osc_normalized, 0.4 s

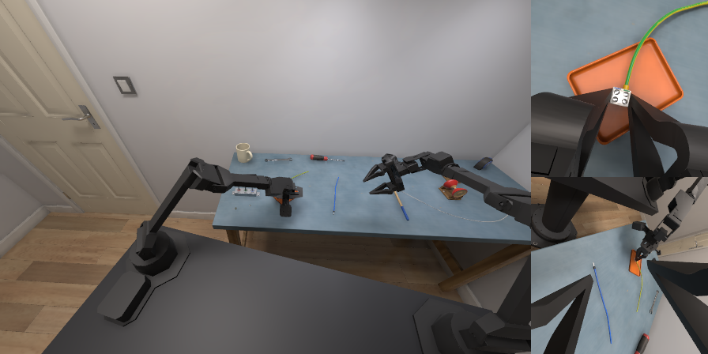R 466 -240 189, -27 77 -58, 4 61 79, 66. L 480 86 21, 48 9 -87, 20 -98 1, 19. Camera -127 21 712, 71 19 -68, 25 -97 0

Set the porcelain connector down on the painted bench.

[0.000, 0.000, 0.000, 0.000, 0.000, 0.000, -0.98, 0.002, 0.000, -0.001, 0.003, -0.001, -0.005, -0.04]
